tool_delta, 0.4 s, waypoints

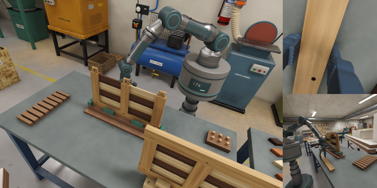R -47 761 890, 0 100 0, -46 0 -89, 49. Base. Camera 1535, 7 63 78, 99 -10 0

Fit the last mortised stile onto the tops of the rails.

R518505402495525540486 B500500500
